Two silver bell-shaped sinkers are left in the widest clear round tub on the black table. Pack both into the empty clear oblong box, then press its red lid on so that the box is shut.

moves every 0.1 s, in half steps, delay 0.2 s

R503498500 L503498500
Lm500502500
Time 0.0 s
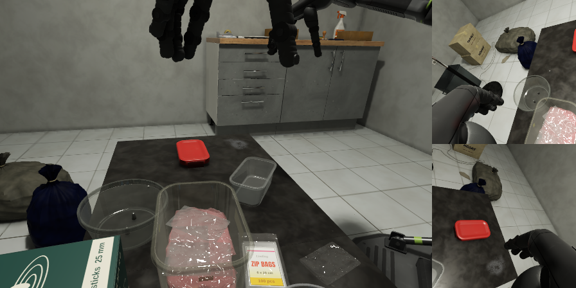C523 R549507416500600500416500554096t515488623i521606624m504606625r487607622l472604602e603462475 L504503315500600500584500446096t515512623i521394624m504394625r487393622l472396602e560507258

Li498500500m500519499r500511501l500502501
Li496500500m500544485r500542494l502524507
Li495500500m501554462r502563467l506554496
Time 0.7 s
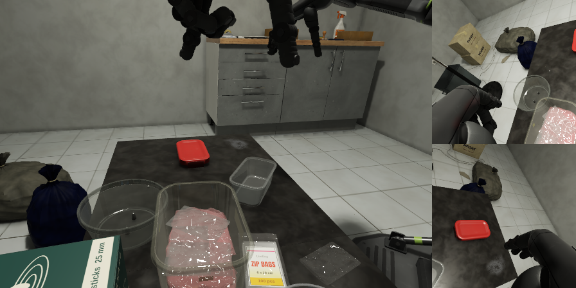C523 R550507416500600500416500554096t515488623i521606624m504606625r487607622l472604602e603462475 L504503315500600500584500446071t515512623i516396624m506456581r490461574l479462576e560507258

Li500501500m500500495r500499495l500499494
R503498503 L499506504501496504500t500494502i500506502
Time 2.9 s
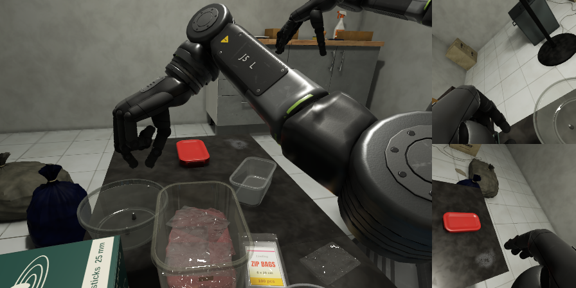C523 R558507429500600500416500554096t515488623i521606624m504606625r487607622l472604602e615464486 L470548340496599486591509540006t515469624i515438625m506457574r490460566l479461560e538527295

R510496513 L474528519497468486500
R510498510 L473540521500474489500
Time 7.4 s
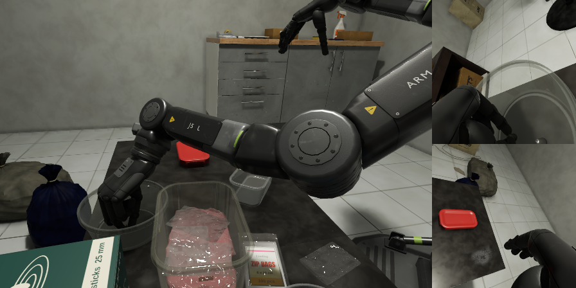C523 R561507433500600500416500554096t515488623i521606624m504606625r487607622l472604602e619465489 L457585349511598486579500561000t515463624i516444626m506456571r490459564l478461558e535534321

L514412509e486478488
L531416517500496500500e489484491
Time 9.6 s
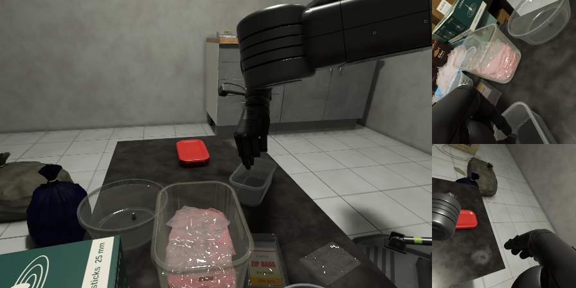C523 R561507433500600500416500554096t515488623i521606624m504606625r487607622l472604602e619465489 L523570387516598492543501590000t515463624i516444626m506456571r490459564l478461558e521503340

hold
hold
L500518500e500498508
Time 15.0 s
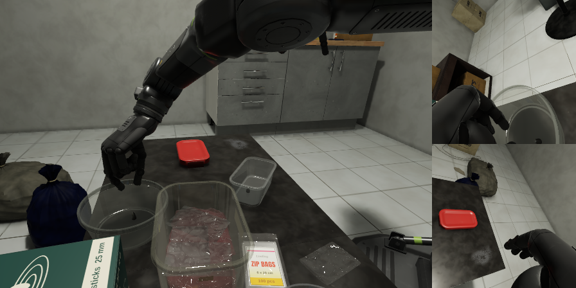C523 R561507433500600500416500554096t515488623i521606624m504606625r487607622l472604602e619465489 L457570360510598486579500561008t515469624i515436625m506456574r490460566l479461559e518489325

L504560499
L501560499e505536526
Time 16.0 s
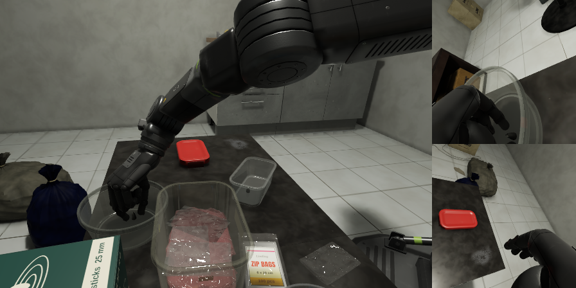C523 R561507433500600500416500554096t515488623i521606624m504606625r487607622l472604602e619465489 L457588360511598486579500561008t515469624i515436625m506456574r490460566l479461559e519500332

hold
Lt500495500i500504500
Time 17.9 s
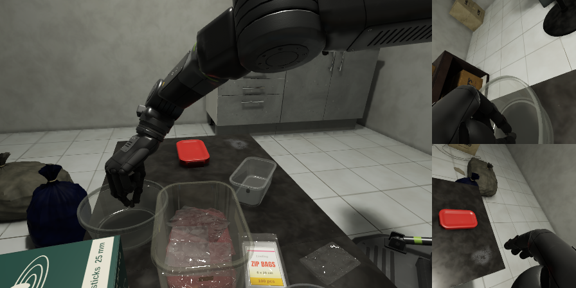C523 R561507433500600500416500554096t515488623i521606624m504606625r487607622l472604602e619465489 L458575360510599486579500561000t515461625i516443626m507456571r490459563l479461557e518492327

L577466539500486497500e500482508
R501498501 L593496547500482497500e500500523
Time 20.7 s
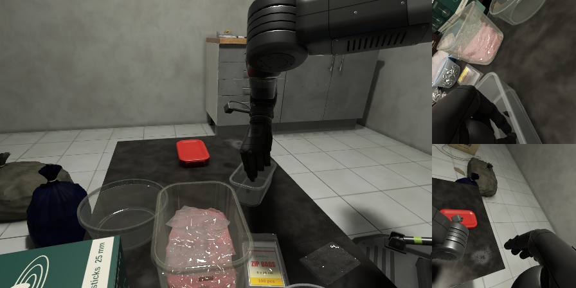C523 R561507433500600500416500554096t515488623i521606624m504606625r487607622l472604602e619465489 L528586397516598492543500590000t516462624i516443626m507456571r490459563l479461557e525499357

L500502500t500501500i500499500
Lt500501500i500499500e501494507
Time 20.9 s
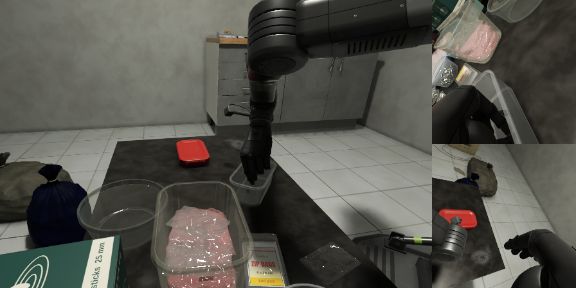C523 R561507433500600500416500554096t515488623i521606624m504606625r487607622l472604602e619465489 L528588397516598492543500590000t515462625i516443626m507456571r490459563l479461557e526500358

L501498499t501502500i500498500
Lt501503500i500497500
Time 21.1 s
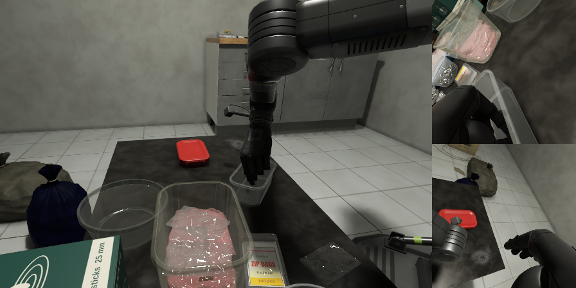C523 R561507433500600500416500554096t515488623i521606624m504606625r487607622l472604602e619465489 L528588397516598492543500590000t515463625i516442626m507456571r490459563l479461557e526499358

Lt500506500i499494500
Lm500500502r500500501l500500501
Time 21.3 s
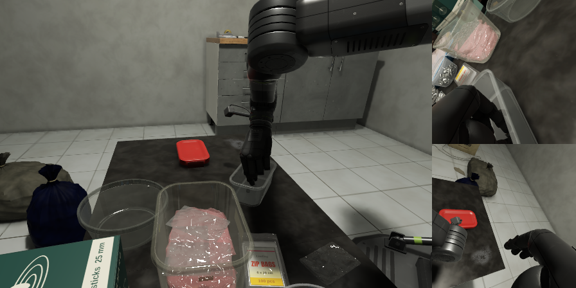C523 R561507433500600500416500554096t515488623i521606624m504606625r487607622l472604602e619465489 L528588397516598493543500590001t516464625i516441626m507456571r490459563l479461557e526499358

Li499497500r500500502l500500502
hold
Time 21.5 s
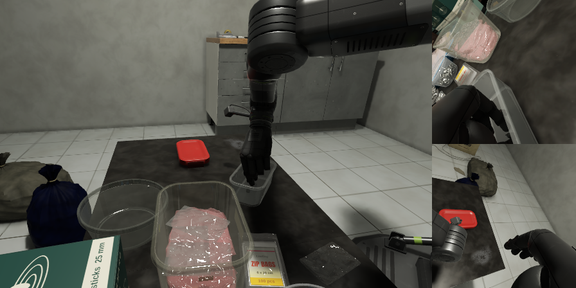C523 R561507433500600500416500554096t515488623i521606624m504606625r487607622l472604602e619465489 L528588397516598493543500590006t516468625i516437626m507456572r490459564l479461557e526499358

Lm500500501
Lr500500501
hold
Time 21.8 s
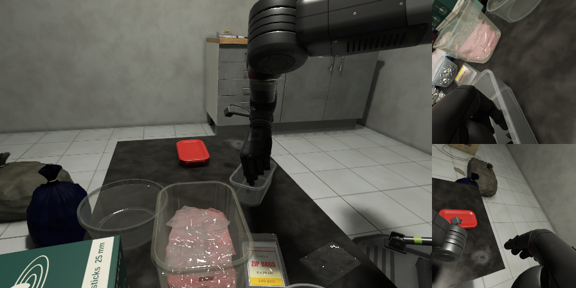C523 R561507433500600500416500554096t515488623i521606624m504606625r487607622l472604602e619465489 L528588397516598493543500590008t516469625i515436626m507456574r490459566l479461559e526499358

hold
hold
hold
L500498497
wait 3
L501478499
L501456499
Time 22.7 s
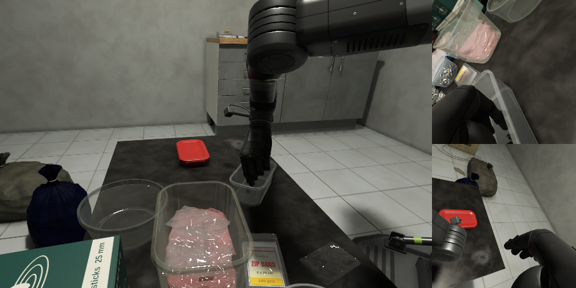C523 R561507433500600500416500554096t515488623i521606624m504606625r487607622l472604602e619465489 L528588397516598493543500590008t516469625i515436626m507456574r490459566l479461559e526499358

L500432500
L500424500
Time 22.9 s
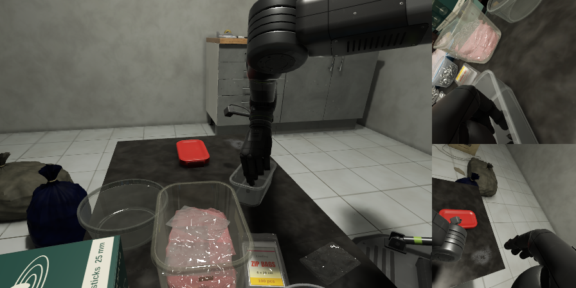C523 R561507433500600500416500554096t515488623i521606624m504606625r487607622l472604602e619465489 L528585397516598492543500590008t516469625i515436626m507456574r490459566l479461559e525496357

L499428499
L501448499
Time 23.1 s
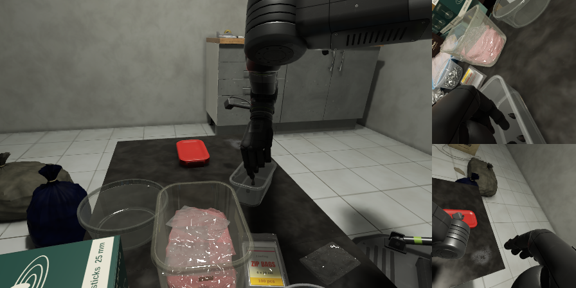C523 R561507433500600500416500554096t515488623i521606624m504606625r487607622l472604602e619465489 L528578397516598493543500590008t516469625i515436626m507456574r490459566l479461559e524492355

L501472499
hold
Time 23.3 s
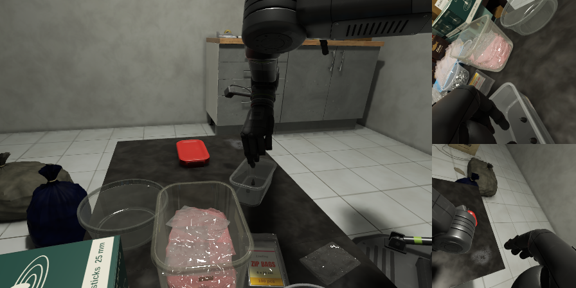C523 R561507433500600500416500554096t515488623i521606624m504606625r487607622l472604602e619465489 L528571397516598493543500590008t516469625i515436626m507456574r490459566l479461559e523489354

hold
hold
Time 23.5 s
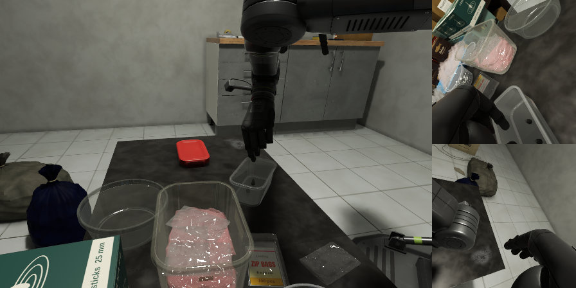C523 R561507433500600500416500554096t515488623i521606624m504606625r487607622l472604602e619465489 L528569397516598493543500590008t516469625i515436626m507456574r490459566l479461559e523488354

Lt499502500i500497500m500500501
Lt499517502i499479500m499498508r500501505l500500502
Lt498540498i499455493m497475534r498491528l501501515
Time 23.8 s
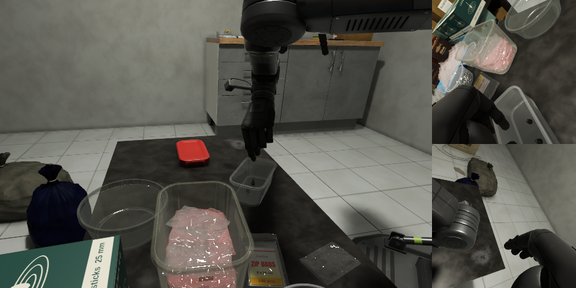C523 R561507433500600500416500554096t515488623i521606624m504606625r487607622l472604602e619465489 L528569397516598493543500590008t516469625i515436626m507456574r490459566l479461559e523488354

Lt499554488i502447486m496436539r494457547l497479540
Lt500546483i504462485m497422521r495420533l492437538
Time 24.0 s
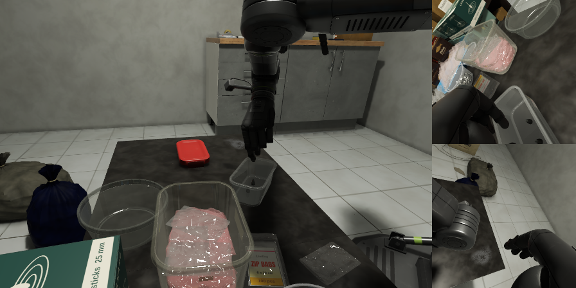C523 R561507433500600500416500554096t515488623i521606624m504606625r487607622l472604602e619465489 L528569397516598493543500590026t515480626i515422626m506455581r490460570l479461561e523488354

Lt500527484i506478487m500445500r498423507l490417506
Lt501511491m502476494r502455490l494442486
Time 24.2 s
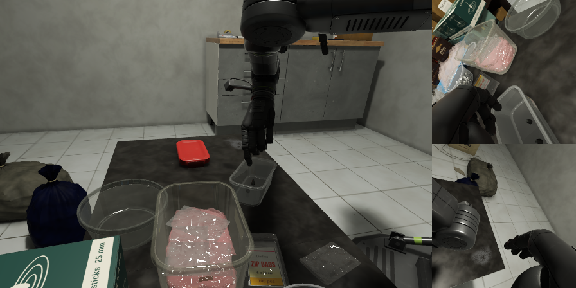C523 R561507433500600500416500554096t515488623i521606624m504606625r487607622l472604602e619465489 L528569397516598493543500590096t514517620i516385617m503413616r487434610l477452593e523488354

Lt501505495m501490495r503483492l500479485
Lt501502498i501498499l500493492
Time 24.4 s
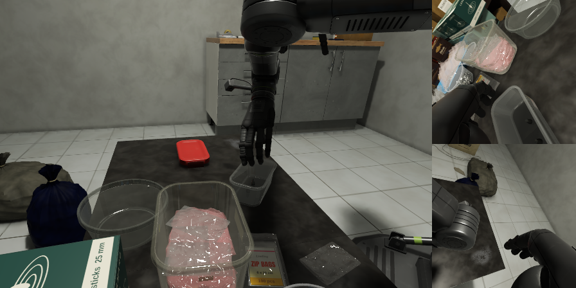C523 R561507433500600500416500554096t515488623i521606624m504606625r487607622l472604602e619465489 L528569397516598493543500590096t514533609i519373609m503377612r485379610l470389597e523488354

L491498508501506501500t500493506i500505505m500505505r500505505l502504504
L477498525503516506500t500488509i500511509m500511509r500512510l502508508e508492520
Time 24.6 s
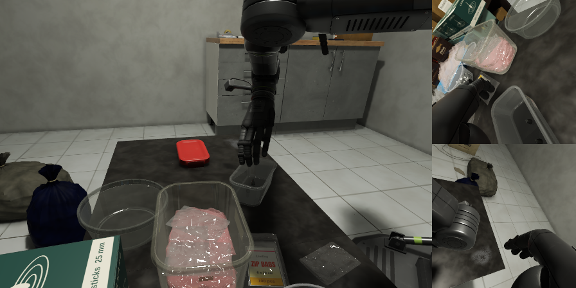C523 R561507433500600500416500554096t515488623i521606624m504606625r487607622l472604602e619465489 L528569397516598492543500590096t515536607i521371607m504371609r487371605l470380589e523488354

L455496549506528509500t500489509i500513510m500512510r500512510l502509509e514488534
L434496570510540510500t500492506i500507505m500505504r500506504e516490540
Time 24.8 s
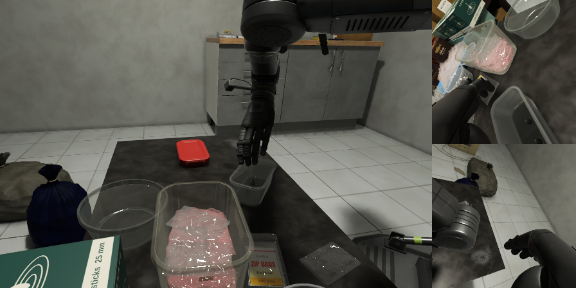C523 R561507433500600500416500554096t515488623i521606624m504606625r487607622l472604602e619465489 L526569398515599493546500589096t515532610i521373610m504374612r487374609l471381590e523488356

L422498581511548511500t500495503i500506504m500505504r500505503l500502502e518496538
L415498588513552513500t500499501i500501500m500501500e519500537
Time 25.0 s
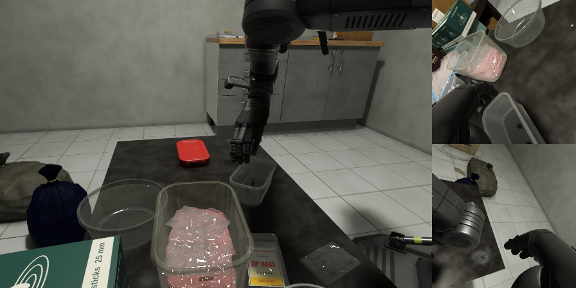C523 R561507433500600500416500554096t515488623i521606624m504606625r487607622l472604602e619465489 L520569404511599493556499583096t515525616i521382617m504382618r488382615l472387596e525486360

L414502589512554516500t500507495i500502501m500502501e519506537
L415508588512554516500t500505497i500501501m500502501e515528527
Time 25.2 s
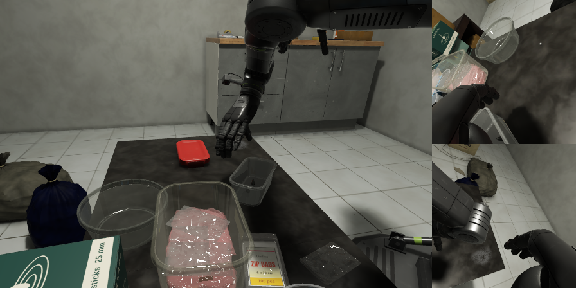C523 R561507433500600500416500554096t515488623i521606624m504606625r487607622l472604602e619465489 L511569413506600496570499571096t515521618i521385619m504384620r488384616l472388597e527486364

L415516585513550513500t500498500e517542523
L415524582513548513500e524546530
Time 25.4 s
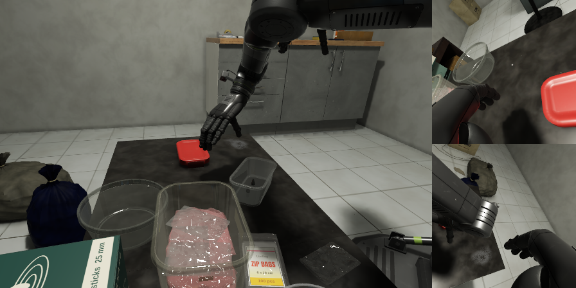C523 R561507433500600500416500554096t515488623i521606624m504606625r487607622l472604602e619465489 L502570423501600499583500556096t515525616i521385618m504384620r488385617l472388597e529488367

L430524571511540511500t500495502
L450520552510530510500t500499500i500502500
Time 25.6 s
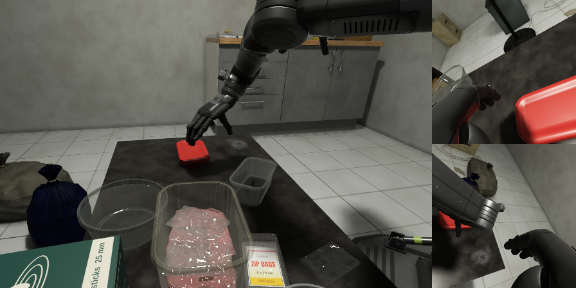C523 R561507433500600500416500554096t515488623i521606624m504606625r487607622l472604602e619465489 L493572432497600503592501540096t515523617i521386619m504386621r488385617l472388597e531493370

L468512531507520507500t500501500i501500500
L487504513t500500501
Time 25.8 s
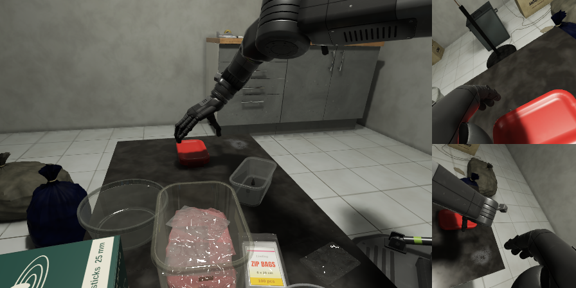C523 R561507433500600500416500554096t515488623i521606624m504606625r487607622l472604602e619465489 L486575439495600507596503527096t515521618i521386620m504386621r488385617l472388597e534497373

Lt501499501i500499500
L501498499501500501500t500499501
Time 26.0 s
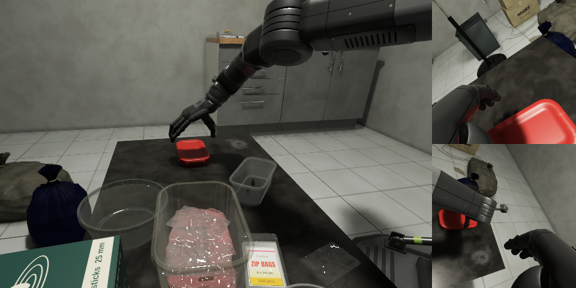C523 R561507433500600500416500554096t515488623i521606624m504606625r487607622l472604602e619465489 L482576442493599509598505521096t515521618i521386620m504386621r488385617l472388597e534498374

hold
L501508496
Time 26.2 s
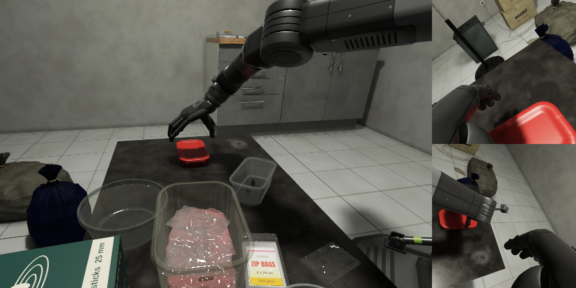C523 R561507433500600500416500554096t515488623i521606624m504606625r487607622l472604602e619465489 L483576443493599509598505521096t516521619i521386620m504386621r488385617l472388597e535498374

L503524497
L504538499t500496501i500502501r500503502l500503502
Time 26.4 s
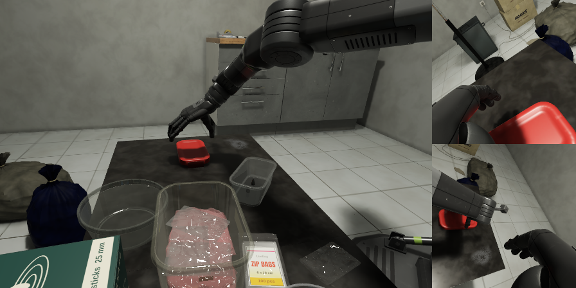C523 R561507433500600500416500554096t515488623i521606624m504606625r487607622l472604602e619465489 L482576443492599509598505521096t515521619i521386620m504386621r488385617l472388597e535498374

L504542499t500492503i500504502m500502501e521548510
L503540497t500498501i500501500m501500500r500502501e524550507
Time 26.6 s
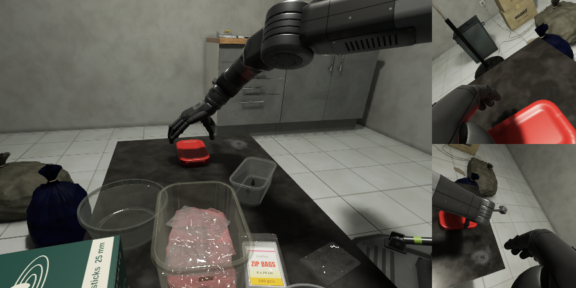C523 R561507433500600500416500554096t515488623i521606624m504606625r487607622l472604602e619465489 L483580443493599509598505521096t515521619i521386620m504386621r488386617l472388597e536502375

L501536496t500496501i500502500m500501500e525546509
L500524497t500493502i500503501m500502500e522534509
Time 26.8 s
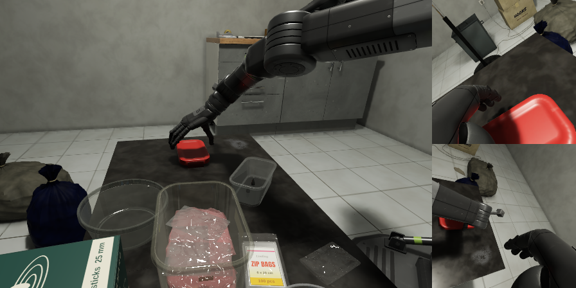C523 R561507433500600500416500554096t515488623i521606624m504606625r487607622l472604602e619465489 L483585443493599509598505521096t515516621i521389621m504387621r488388619l472391599e538507375

Lt500492502i500504502
L501500499
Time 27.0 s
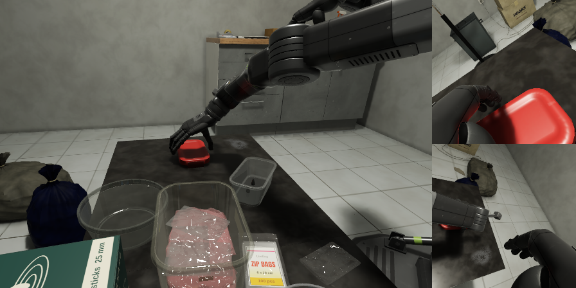C523 R561507433500600500416500554096t515488623i521606624m504606625r487607622l472604602e619465489 L483588442493599509598505521096t515514621i521389621m504387621r488388619l472391599e540510376

hold
Lt500505500i500500501m500502502r500505503l500505503
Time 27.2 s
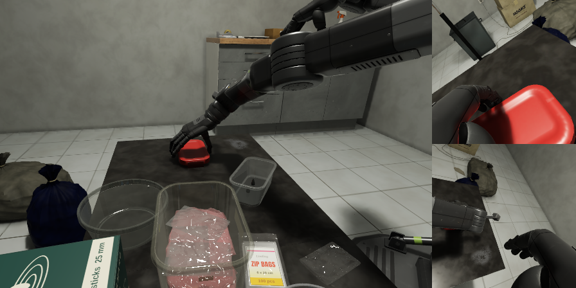C523 R561507433500600500416500554096t515488623i521606624m504606625r487607622l472604602e619465489 L483589442493599509598505521096t515509622i521392622m504389621r488388619l472391599e541511376

Lt500504500i500500501
Lt500502501i500502502m500503503r500505502l500504503
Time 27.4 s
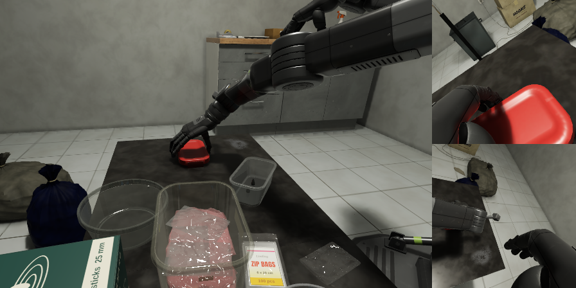C523 R561507433500600500416500554096t515488623i521606624m504606625r487607622l472604602e619465489 L483589443493599509598505521096t515508623i521393622m504389622r488388619l472391599e541511376

Lt500498501i500504502m500504502r500506501
Lt500497501i500505502m500505502r500505500
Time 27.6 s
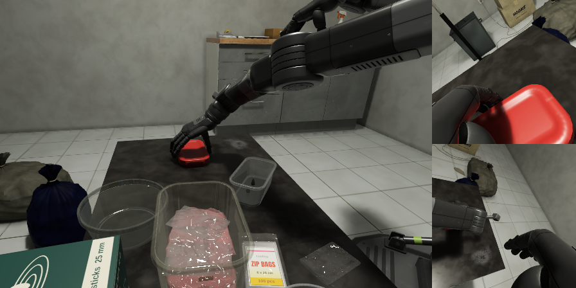C523 R561507433500600500416500554096t515488623i521606624m504606625r487607622l472604602e619465489 L483589443493599509598505521096t515512623i521392623m504390623r488392621l472395602e541511376

Lt501500500i500501500m500505501r500505500l500503502
Lm500505500r500504500l500503502
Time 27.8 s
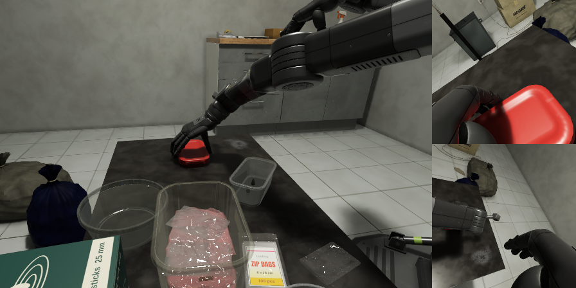C523 R561507433500600500416500554096t515488623i521606624m504606625r487607622l472604602e619465489 L483589443492599509598505521096t515512623i521393624m504393625r488396622l472396602e541511376

L503498497m500505500r500505500l500503502
Lt500499500m500505500r500505500l500504502
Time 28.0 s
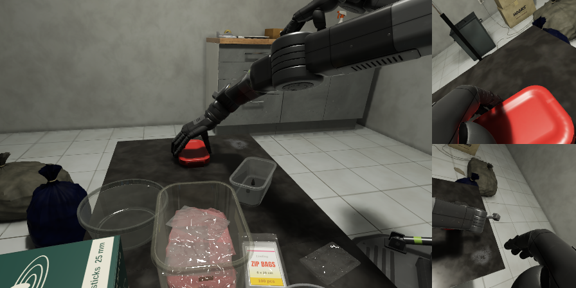C523 R561507433500600500416500554096t515488623i521606624m504606625r487607622l472604602e619465489 L483589443492599509598505521096t515513623i521395624m504396625r488399622l472398603e541511376

Lm500505500r500499500l500504502
Lm500505500r500499500l500504502
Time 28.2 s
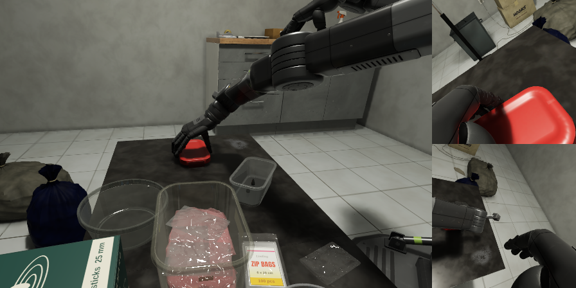C523 R561507433500600500416500554096t515488623i521606624m504606625r487607622l472604602e619465489 L483589442492599509598506521096t516514622i521396625m504400625r488401622l472400605e541511376

Lt499491503i500501500m499500500r500501500l500501500
Lt499486504i500503501m500501500r500501500
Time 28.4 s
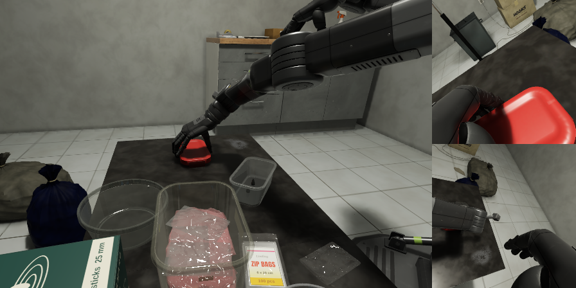C523 R561507433500600500416500554096t515488623i521606624m504606625r487607622l472604602e619465489 L483589442492599509598506521096t516514622i521396625m504402625r488401622l472403606e541511376

Lt499484504r500501500l500499500
Lm500502500r500501500
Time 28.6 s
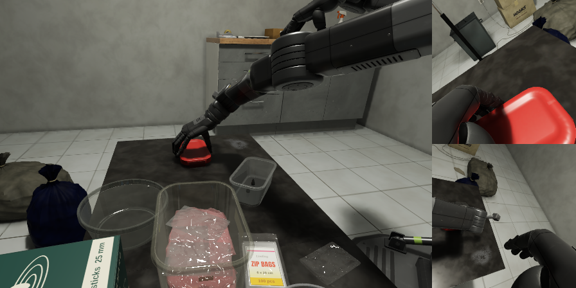C523 R561507433500600500416500554096t515488623i521606624m504606625r487607622l472604602e619465489 L483589443492599509598506521096t516515622i521397625m504402625r488401621l472404607e541511376

Lt500486503i500503501m500503500r500502500
Li500505502l500499500
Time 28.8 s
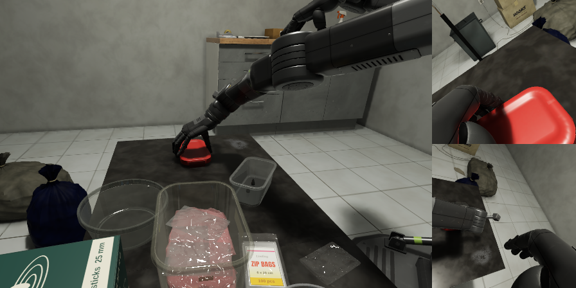C523 R561507433500600500416500554096t515488623i521606624m504606625r487607622l472604602e619465489 L483589443492599509598506521096t516512623i521397625m504401625r488401621l472403606e541511376

Lt499486503m500505501r500503501
hold
L501484496i500506502l500502501
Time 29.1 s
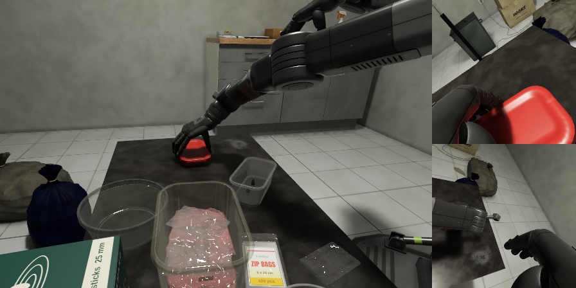C523 R561507433500600500416500554096t515488623i521606624m504606625r487607622l472604602e619465489 L483589443492599509598506521096t516510623i521397625m504400625r488400621l472402606e541511376

L501460496e480486483
L501428496e465468470
